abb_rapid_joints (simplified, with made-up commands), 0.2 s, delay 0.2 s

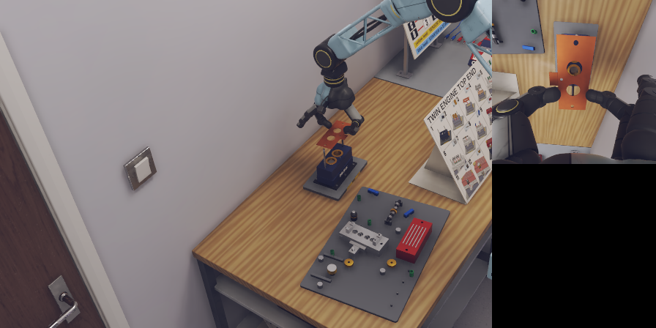R joints 10 44 7 88 -7 48 -8, 807 -68 172, 0 0 -100, 99 13 0, 42, tips 0 -35 159, 30 115 165, 0 30 161, -30 115 165. Torso joints 556. Camera -174 1180 1424, 58 -50 -65, -73 -66 -14
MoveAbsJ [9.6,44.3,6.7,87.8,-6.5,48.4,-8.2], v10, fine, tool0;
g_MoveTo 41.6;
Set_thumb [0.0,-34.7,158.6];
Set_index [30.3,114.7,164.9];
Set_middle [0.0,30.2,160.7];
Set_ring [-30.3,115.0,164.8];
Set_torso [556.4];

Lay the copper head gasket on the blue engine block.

MoveAbsJ [9.4,44.1,6.9,88.4,-6.0,47.6,-7.6], v20, fine, tool0;
g_MoveTo 26.8;
Set_thumb [0.0,-30.7,157.0];
Set_index [30.3,114.4,165.1];
Set_middle [0.0,22.4,157.9];
Set_ring [-30.3,114.6,165.0];
